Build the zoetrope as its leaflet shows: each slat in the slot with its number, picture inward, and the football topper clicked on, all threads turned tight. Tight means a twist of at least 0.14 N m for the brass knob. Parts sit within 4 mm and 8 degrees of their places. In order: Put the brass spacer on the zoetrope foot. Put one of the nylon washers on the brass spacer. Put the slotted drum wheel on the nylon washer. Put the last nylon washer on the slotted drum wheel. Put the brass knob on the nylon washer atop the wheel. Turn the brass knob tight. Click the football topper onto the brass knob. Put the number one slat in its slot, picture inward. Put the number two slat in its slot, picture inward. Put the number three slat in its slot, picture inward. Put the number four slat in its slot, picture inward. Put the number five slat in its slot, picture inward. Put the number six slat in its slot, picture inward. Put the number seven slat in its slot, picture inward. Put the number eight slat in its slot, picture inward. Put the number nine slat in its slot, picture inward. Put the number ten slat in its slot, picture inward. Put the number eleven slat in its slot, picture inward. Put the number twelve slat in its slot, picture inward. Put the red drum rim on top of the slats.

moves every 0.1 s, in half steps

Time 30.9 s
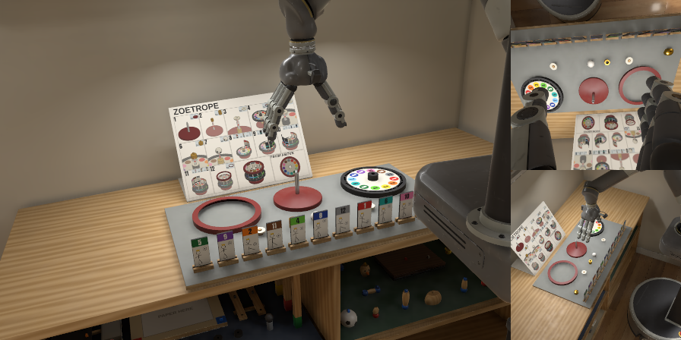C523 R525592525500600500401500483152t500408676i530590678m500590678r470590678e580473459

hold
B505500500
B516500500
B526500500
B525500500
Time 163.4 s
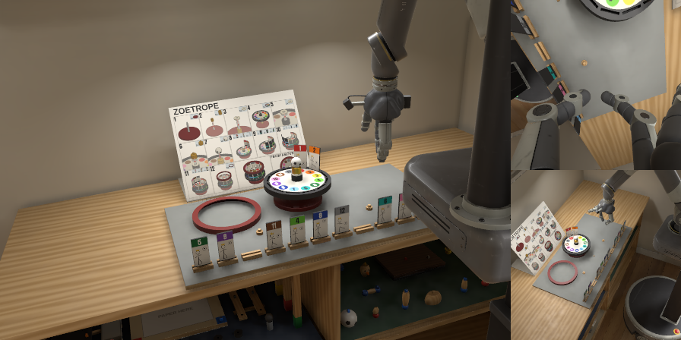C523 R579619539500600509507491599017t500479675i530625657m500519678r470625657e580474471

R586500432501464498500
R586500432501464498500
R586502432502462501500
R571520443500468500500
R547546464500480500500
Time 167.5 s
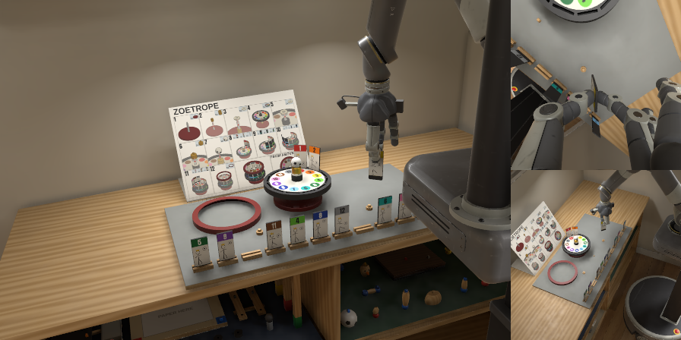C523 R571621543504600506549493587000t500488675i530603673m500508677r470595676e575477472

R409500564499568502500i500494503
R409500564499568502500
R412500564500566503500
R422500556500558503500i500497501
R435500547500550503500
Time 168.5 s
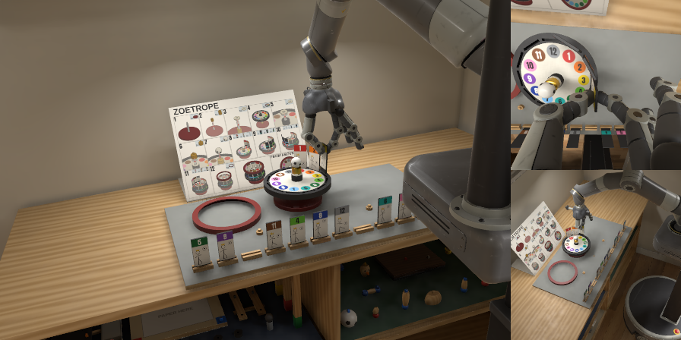C523 R542622563504600500596496529000t500488675i530595676m500508677r470595676e551499481

R501500498
hold
R503504500502500501500
R503510500500500503500
R503514500
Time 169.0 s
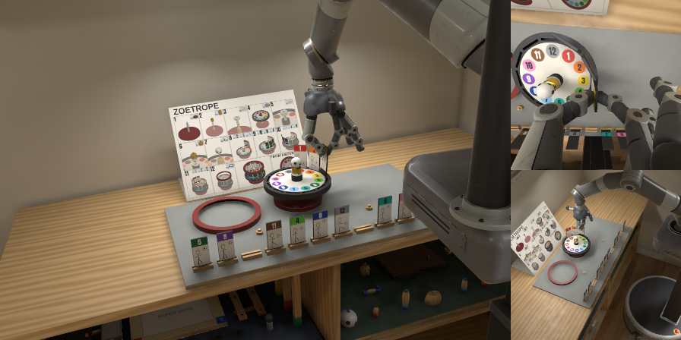C523 R543624563503600500596497529000t500488675i530595676m500508677r470595676e551499482

R503516500
R501514498
R500512500
R500508500
R500504500
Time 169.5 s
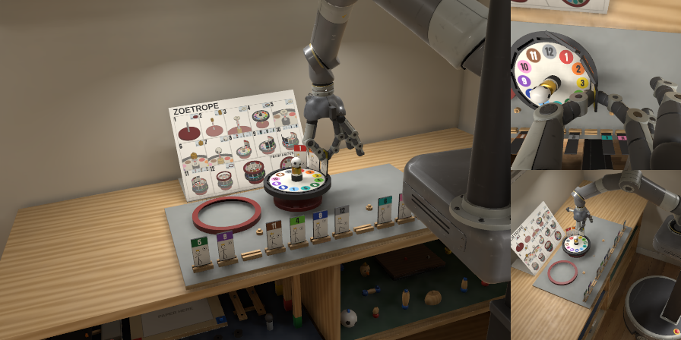C523 R543627563503600500596497529000t500488675i530595676m500508677r470595676e551501483

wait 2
Rt500513494m500480490
R500502500t500502499m500496499
Rt500499500m500501500
Rt500498500m500502500
Rt500497500m500503500
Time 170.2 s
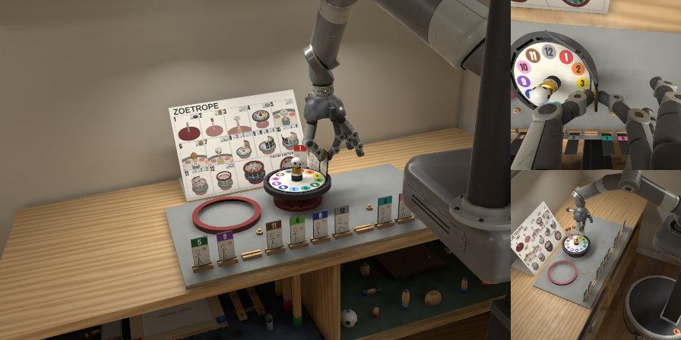C523 R543627563503600500596497529002t500485675i530595676m500511678r470595676e551501483

Rt500494500i500505497m500507500r500505497
Rt500492500i500516491m500508500r500517491
Rt500495500i500520488r500517491
Ri500519488m500503500r500516490
R501496498i500515490r500512491
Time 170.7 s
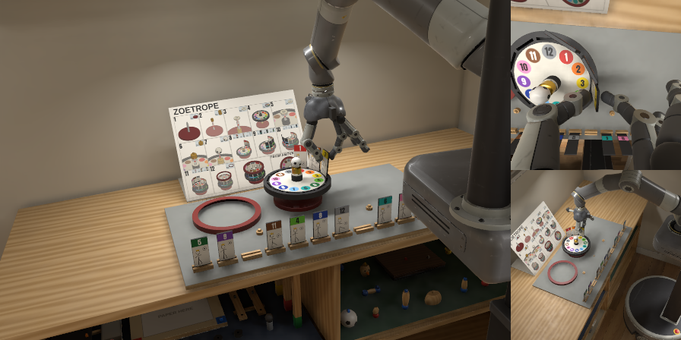C523 R543627563503600500596497529017t500479675i530616663m500519678r470614666e551501483

R501480498i500509493r500511491
R500460497500498500500i500506495r500509493
R493442481501486498500
R483432456501472498500
R469450423500452497500r500501499
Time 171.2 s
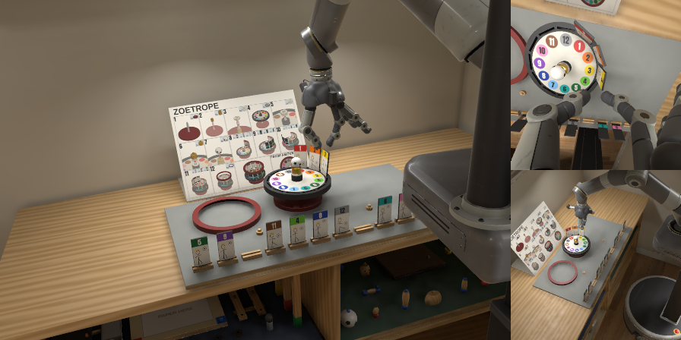C523 R540614556503600502590496544017t500479675i530624657m500519678r470624657e553492476

R460478399501436496500
R456496390501428496500
R455500387501428496500
R458500387503428497500
R458500387503428497500
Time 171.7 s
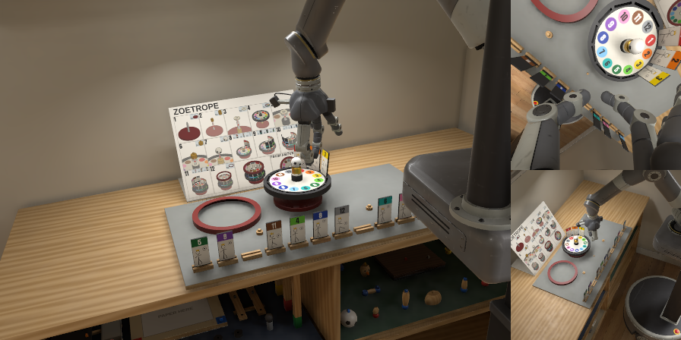C523 R528613526503600508540492591017t500479675i530624657m500519678r470625657e557477458

R457500388501428498500
R457502388503428500500
R459512392503432500500
R463526399503438500500
R474556432500456500500
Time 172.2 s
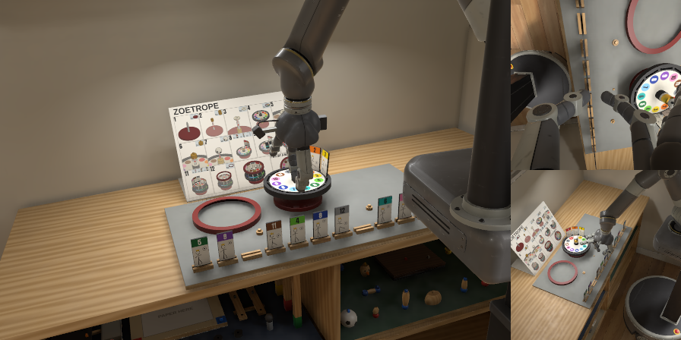C523 R517617496498599512477488597017t500479675i530624657m500519678r470625657e561470445

R486578467499478502500
R495570490499492502500
R500548497
R503522500
R502506501
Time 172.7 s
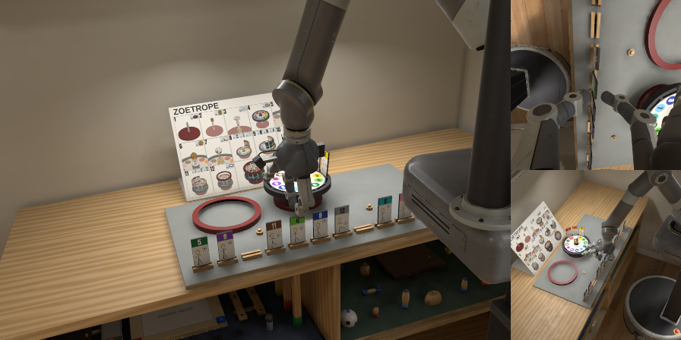C523 R516631494497599511471488595017t500479675i530624657m500519678r470625657e553477450

hold
hold
R502512501
R503526503
R502532504
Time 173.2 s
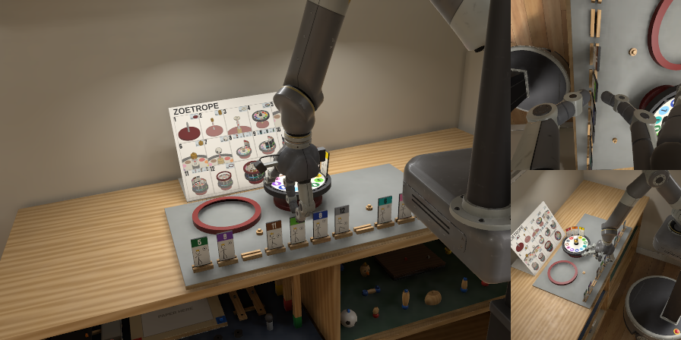C523 R516635494497599511471489595017t500479675i530624657m500519678r470625657e552479452

R499530504t500503500m500496500
R500526503t500504500m500495500
R500522503m500495500
R500514503t500504500m500495500
R500506500t500504500m500495500
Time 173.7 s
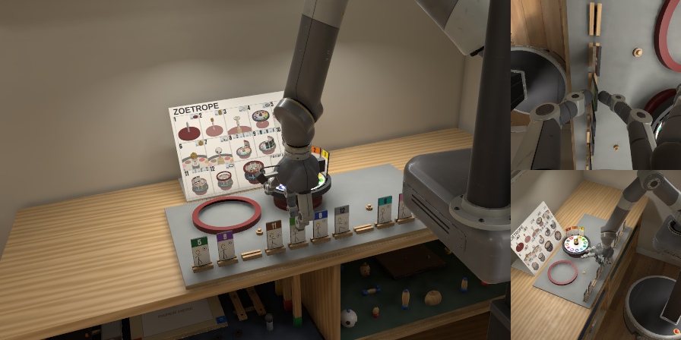C523 R516641495497599511471489595006t500483675i530624657m500513678r470625657e548483456

R500502500t500504500m500495500
Rt500504501m500495500
Rt500501501m500499500
Rt500507497i500497502m500488494r500497502
Rt500515492i500493506m500475486r500493506
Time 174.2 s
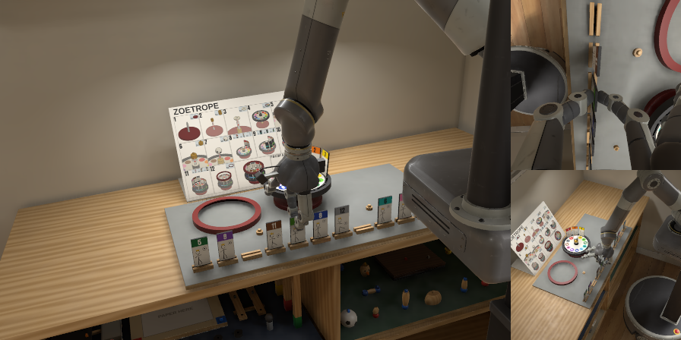C523 R516641495496599511471488595000t500486676i530622659m500509678r470623659e548483456

Rt500521488i500493506m500467480r500493506
R500498500t500520489i500492506r500492506
R500486500t500520490i500492506r500492506
R500474500i500492506m500468482r500492506
R501466498i500492505r500492505
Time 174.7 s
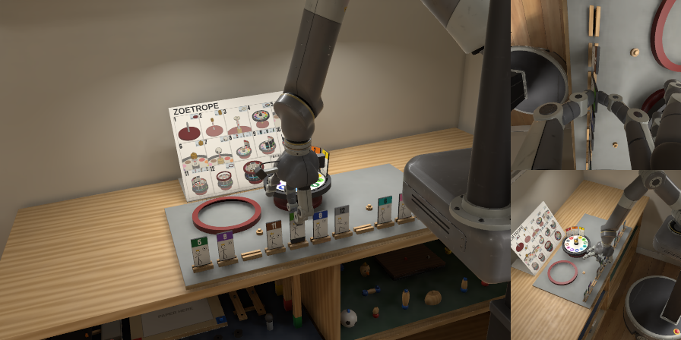C523 R516637495496599511471488595000t500488675i530611668m500508677r470611668e549481455

R501458498i500492505r500492505
R502440501i500492505r500492505
R503424505500506500500i500492505r500492505
R512420523498526499500
R522428548497550497500
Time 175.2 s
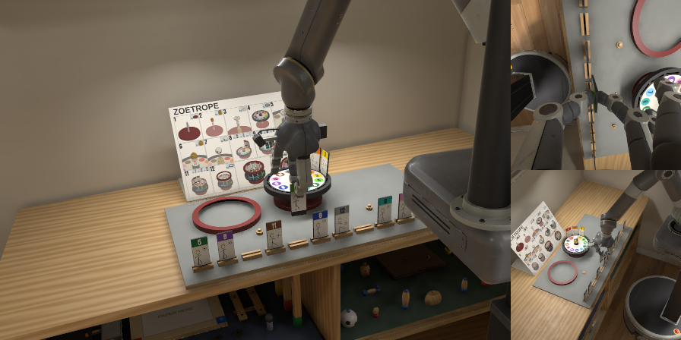C523 R518618499498599511485489598000t500488675i530600675m500508677r470600675e559472447

R529458567496570499500
R535486578496580499500
R537500583497584500500
R538500581497584500500
R541500581497584500500
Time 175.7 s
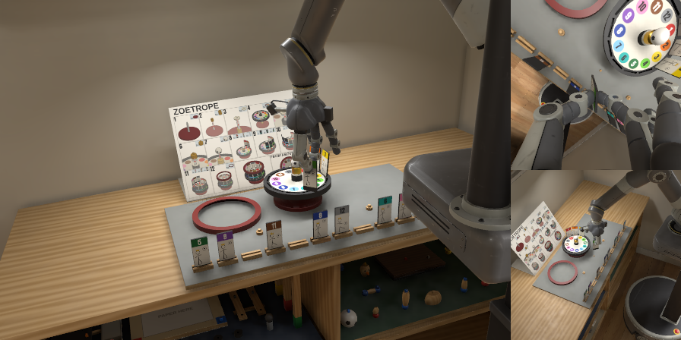C523 R528615520505600506559493581000t500488675i530599675m500508677r470599675e556475452

R540500582499584502500
R537502583500584503500e470536535
R538500581500582503500
R538500578500582503500
R538502578500580503500
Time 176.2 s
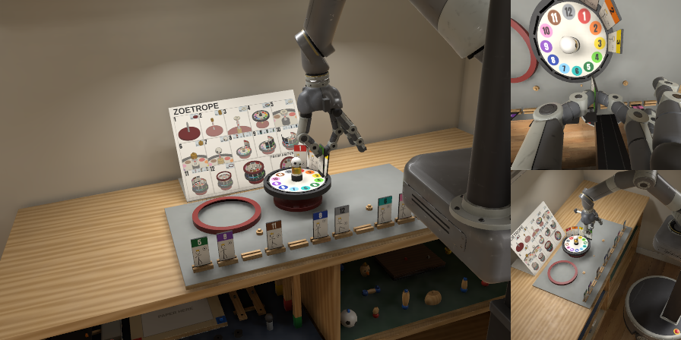C523 R539615543505600500599495512000t500488675i530599675m500508677r470599675e549486463

R533516566500568503500
R525530551502552501500
R515534529502528501500
R505532510502510501500
R500518500
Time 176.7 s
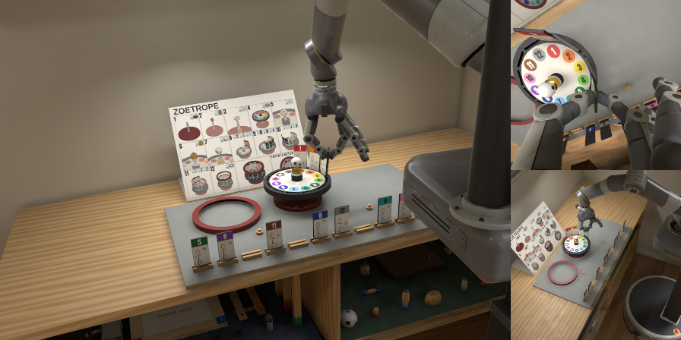C523 R543623552503600498598496478000t500488675i530599675m500508677r470599675e546496473

hold
R501500498
R501500498
R500500500
R500508500
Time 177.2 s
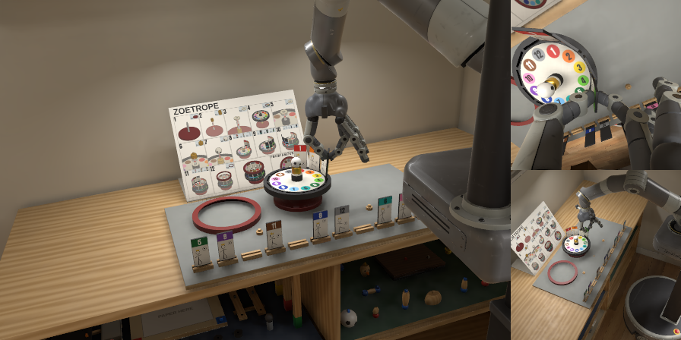C523 R543623552503600499598497479000t500488675i530599675m500508677r470599675e546496473

R501518498
R501522498499502502500
R503520500
hold
R500502500
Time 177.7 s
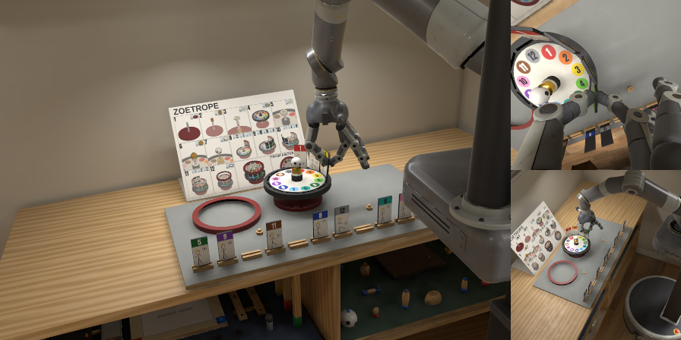C523 R543627552503600498597497478000t500488675i530599675m500508677r470599675e545498475

R498500499
hold
Rt500515493m500476488
R500500500t500505498m500491497
Rt500499500m500501500
R500502500t500498500m500502500
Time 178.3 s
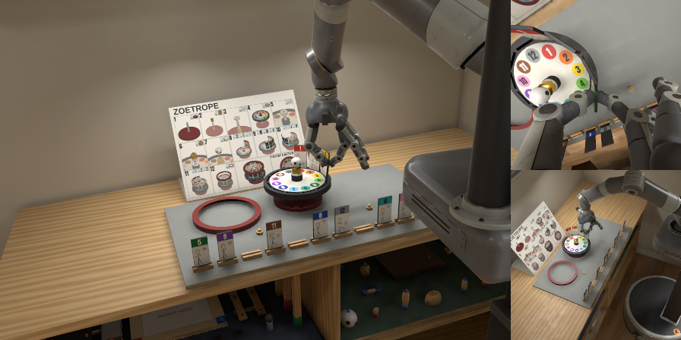C523 R543627552503600498597497478000t500486675i530599675m500509678r470599675e545498475

Rt500497499m500503499
Rt500496499m500503499
Rt500492500i500512492m500508500r500512492
Rt500495501i500515491r500515491
R500496500i500516490m500505501r500516490
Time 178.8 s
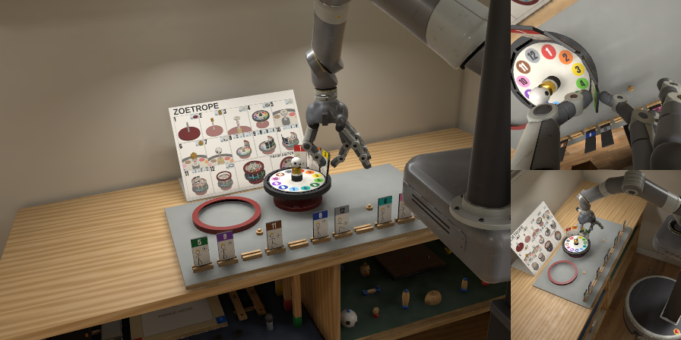C523 R543628552503600498597497478014t500480675i530608670m500517677r470608670e545498475

R500480500i500514489r500514489
R497460497500498500500r500508493
R485440484500488500500i500505496r500505496
R468432470501476498500i500507494r500507494
R440452447500458497500
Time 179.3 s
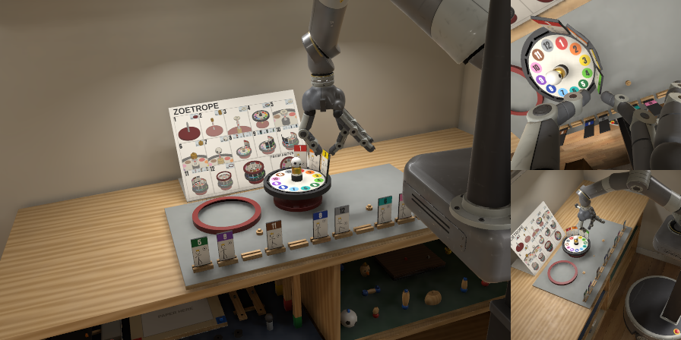C523 R539616548503600499599497487016t500479675i530620661m500519678r470620662e547491468

R419480429500444497500
R411496423500438497500i500503497r500503497
R411498420500438497500
R412500421501438496500
R409500421501438496500i500504497r500504497
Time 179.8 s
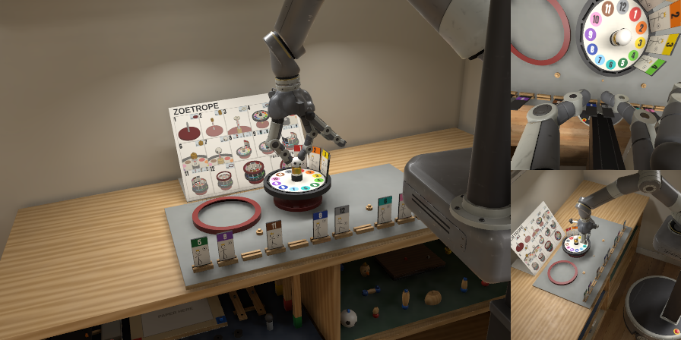C523 R516613527505600503590494544016t500479675i530622660m500519678r470622660e545485454

R409500421501438498500
R412500421500438500500i500502498r500502498
R412500421501438498500
R409500421501438498500
R411500420501438498500
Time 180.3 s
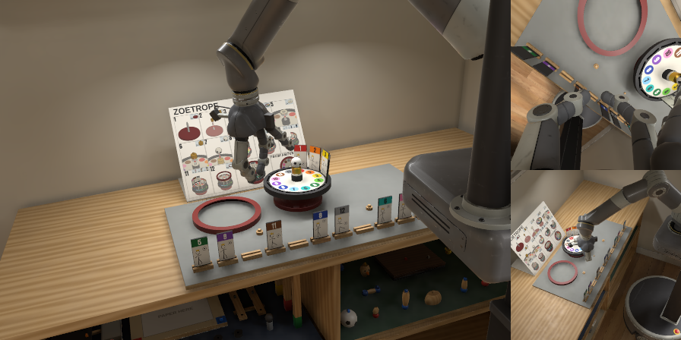C523 R490613505505600507548491587016t500479675i530625657m500519678r470625657e541484443

R412500421502438501500
R412500421502438501500
R414502422502440501500
R414512425502440501500
R422526432502444501500
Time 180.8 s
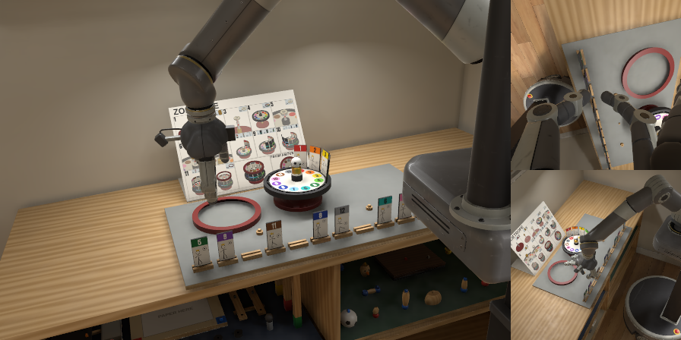C523 R466614484499599511490489599016t500479675i530625657m500519678r470624657e536487437

R447556451502462501500
R471578475502482501500
R491570492
R500546500
R503522503
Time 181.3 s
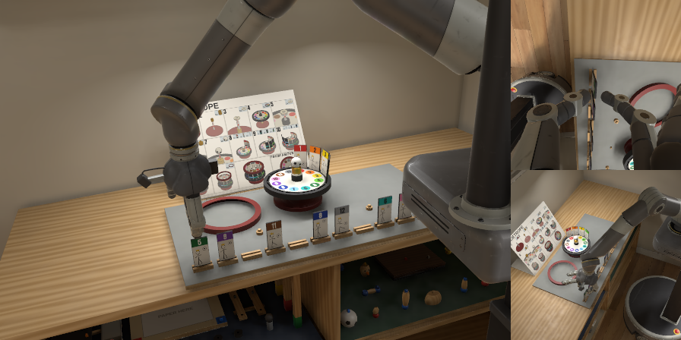C523 R457630476498599511471488595016t500479675i530625657m500519678r470624657e528497437

R503506503499500502500
hold
hold
hold
hold
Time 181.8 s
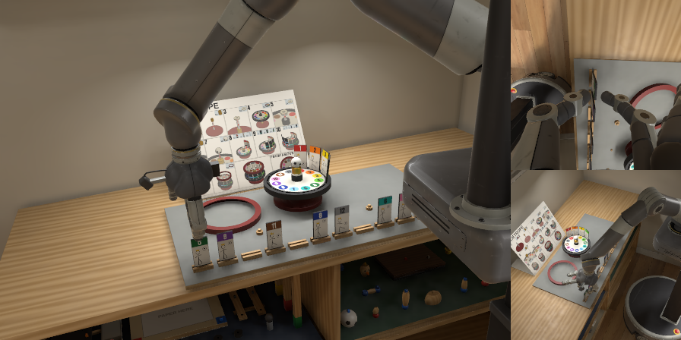C523 R458631477497599511471489595016t500479675i530625657m500519678r470624657e528497438

R502512501
R506526502
R505532504
R502532504t500503500m500496500
R502528504t500504500m500495500
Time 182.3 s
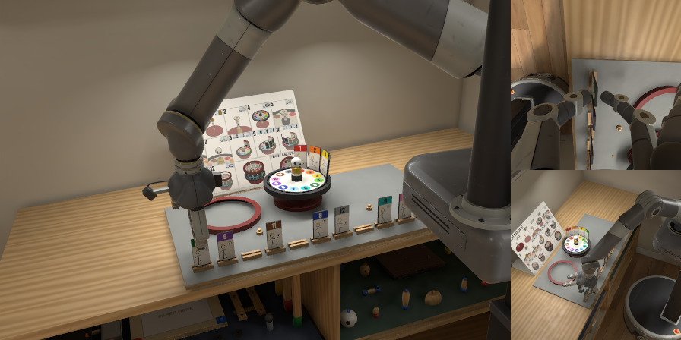C523 R458638478497599511471489595014t500480675i530625657m500517678r470624657e525501439

R503522503t500504500m500495500
R502514501t500504500m500495500
R499506502t500504500m500495500
Rt500504500m500495500
Rt500504500m500495500
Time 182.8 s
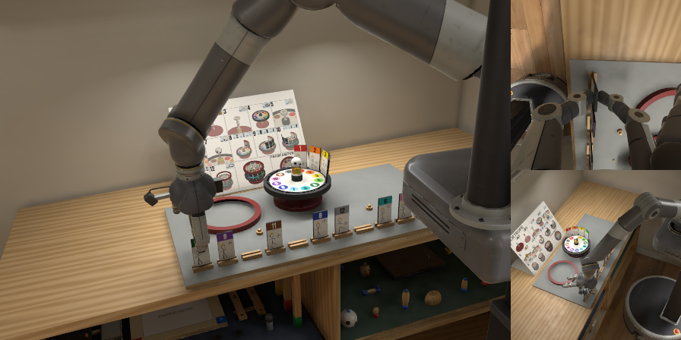C523 R458641478497599511471489595002t500485676i530625657m500510678r470624657e524503440

Rt500499500m500499499
Rt500507497i500497503m500487494r500497503
Rt500515492i500493506m500475486r500493506
Rt500521489i500493506m500468481r500493506
R501498498i500492506r500492506
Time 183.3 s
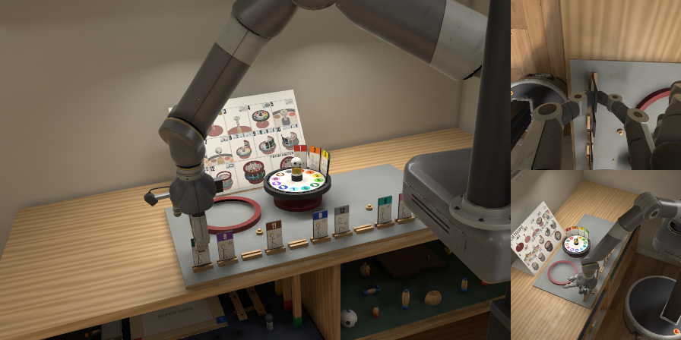C523 R458641478497599511471489595000t500487675i530618662m500508677r470618663e524503440

R501486498i500492506r500492506
R500474500i500492506r500492506
R500464500i500492505r500492505
R500458500i500492505r500492505
R500438500i500493504r500493504
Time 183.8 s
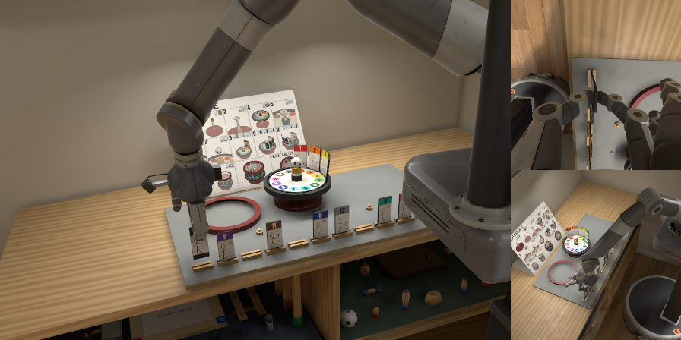C523 R458632478497599511471489595000t500487674i530606671m500508677r470606671e527498439

R505420504500504500500i500492504r500492504
R522416517500520500500
R542430534498538499500i500494503r500494503e532462485
R562460551498560499500i500494503r500494503e522474493
R580488564497576497500e516486506
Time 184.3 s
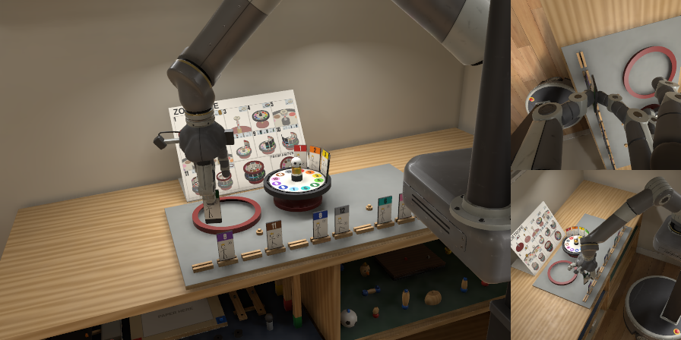C523 R469615487501599511508489599000t500487674i530597676m500508677r470597676e536487436

R587500573496582499500e511492515
R587502573497584500500
R587500571497582500500
R587500571497582500500
R589500572499582502500
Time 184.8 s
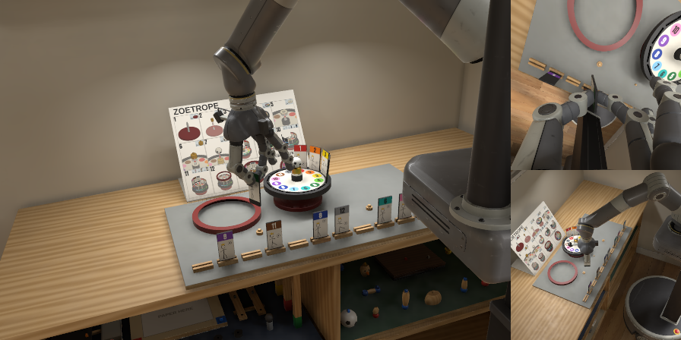C523 R494615507506600504577493563000t500487674i530595676m500508677r470595676e539486442

R589500572500582500500
R590500570500582500500
R587500571499580502500
R587500571499580502500
R589500572502582501500
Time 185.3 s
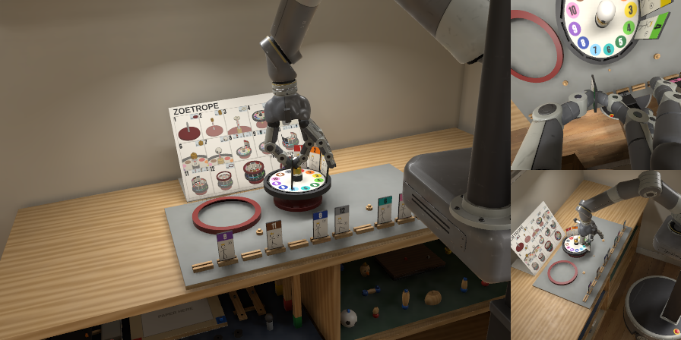C523 R519615526505600498599495488000t500487674i530595676m500508677r470595676e540487450

R587500571502580501500
R582502564502576501500
R569514555502564501500
R551528542502546501500
R528534522502526501500
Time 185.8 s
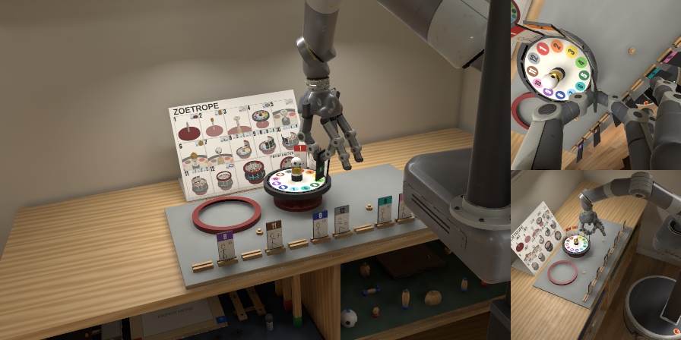C523 R537619541502600497575496434000t500487674i530595676m500508677r470595676e540493461

R509532508500510500500
R500518500
R500506500
R501500498
hold
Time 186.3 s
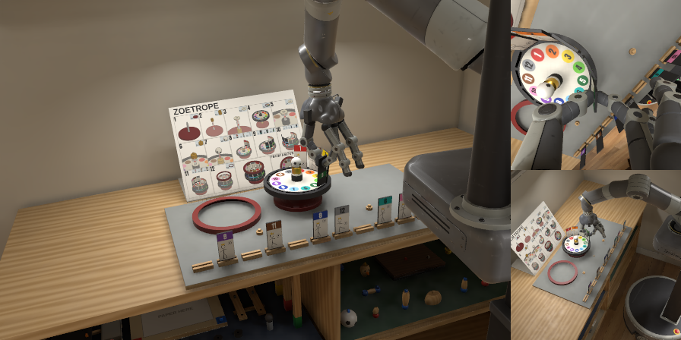C523 R538623541502600496573496432000t500487674i530595676m500508677r470595676e539496464

hold
hold
R500504500502500501500
R501510498503502503500
R501514498
R500514500
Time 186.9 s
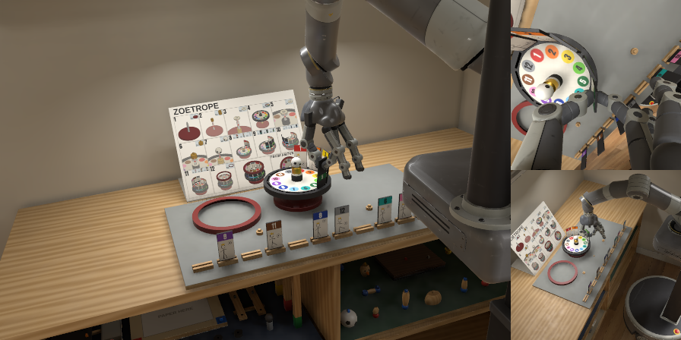C523 R538625541501600498573498432000t500487674i530595676m500508677r470595676e539496464

R500514500
R500514500
hold
hold
hold
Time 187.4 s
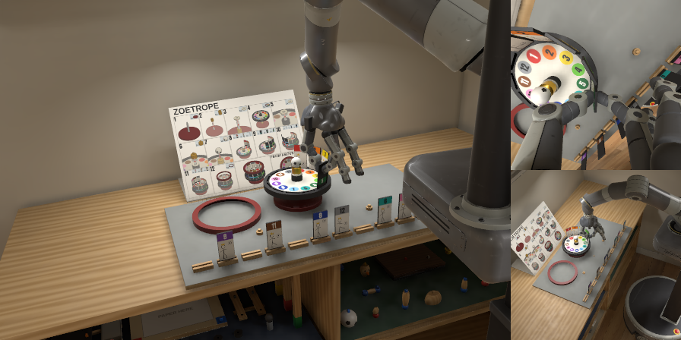C523 R538627541501600498573498432000t500487674i530595676m500508677r470595676e538498465

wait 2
R500502500t500510496m500484493
Rt500499500m500499500
Rt500498500m500501500
Rt500498500m500502500
Rt500497499m500503499
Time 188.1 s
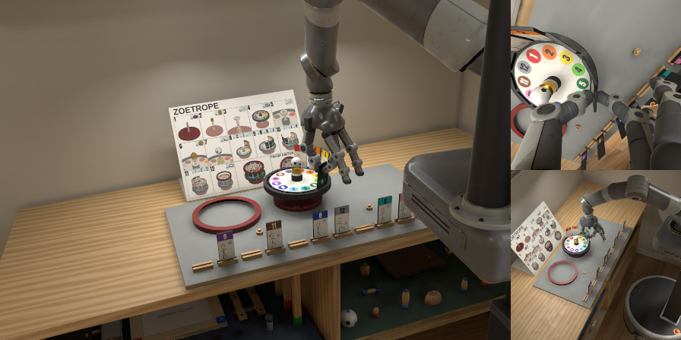C523 R538627541501600498573498432002t500484675i530595676m500510678r470595676e538498465

Rt500494500i500508496m500508500r500509496
Rt500494500i500517491m500508500r500517491
Rt500497501i500520488r500522486
R500498500t500499501i500519487m500503501r500518487
R501484498500498500500i500513490r500512491
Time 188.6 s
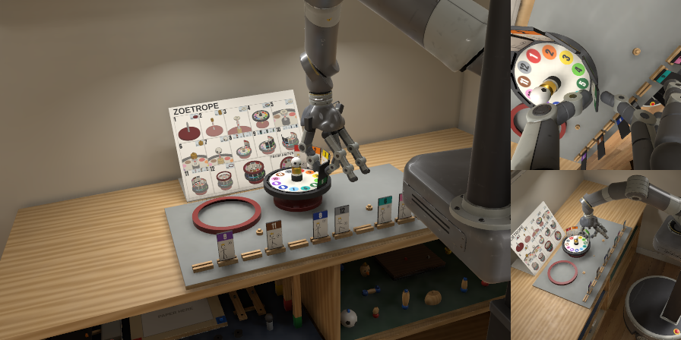C523 R538627541501600498573498432016t500479675i530615665m500518678r470616664e538498465

R503466497500494500500i500509493r500508493
R511452491500478500500i500505496
R520448483498458499500r500502498
R529464475497438497500i500501499r500503497
R538486469498422496500r500503497
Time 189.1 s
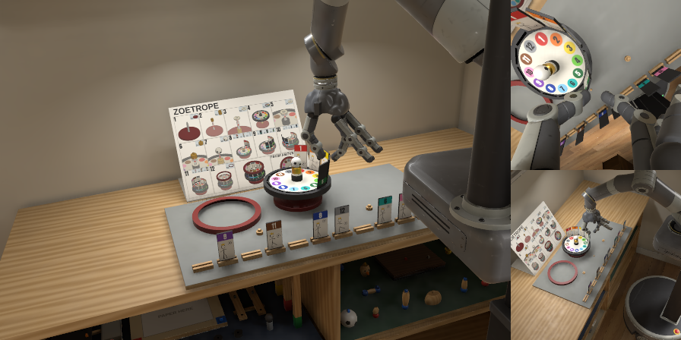C523 R542616538503600498591497458016t500479676i530624658m500519678r470620661e546487461

R540496469500416497500r500505496
R540498466500416497500i500502498
R540500466500418497500r500505496
R539500465501418496500r500504496
R540500466501416496500r500502498
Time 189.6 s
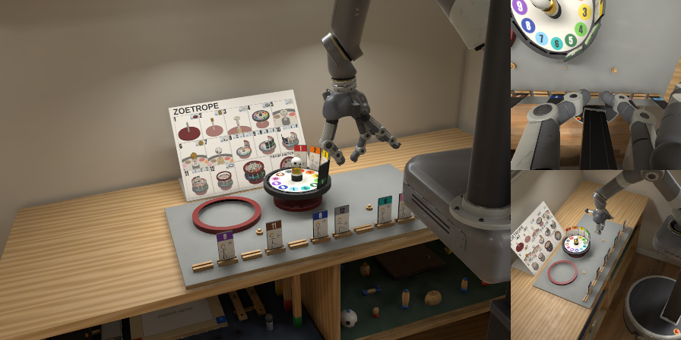C523 R553616528506600502593494537016t500479676i530623659m500519678r470624658e559476458

R540498466501416496500
R540500466501418498500
R541500465501418498500
R543500466501418498500
R542502467501418498500
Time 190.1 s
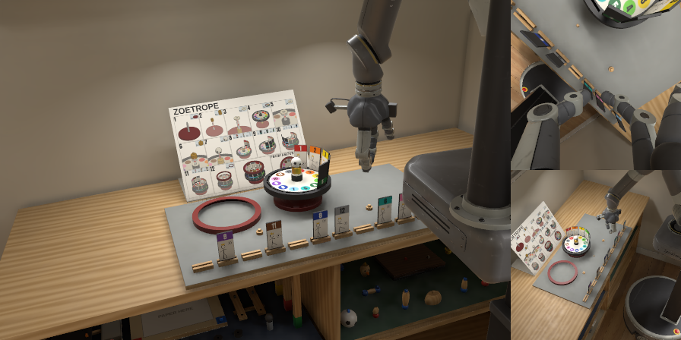C523 R565616519503600509536491593016t500479676i530623659m500519678r470625657e575468455

R540510469503418500500
R538522469503422500500
R529544475502440501500
R519562485500462500500
R511558494500480500500
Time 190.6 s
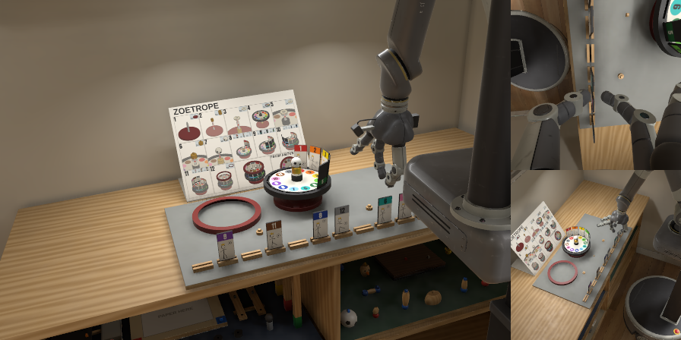C523 R573625512497599511474489596016t500479676i530623659m500519678r470625657e585468462

R503540497
R501520496
R501506498
hold
hold
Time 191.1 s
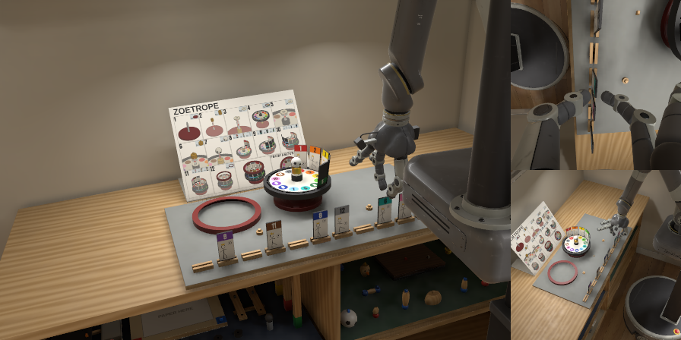C523 R574631511497599511471488595016t500479676i530623659m500519678r470625657e585471468

R499512502
R497524503
R497532503
R500532503t500504500i500502498m500495500
R499528502t500505500
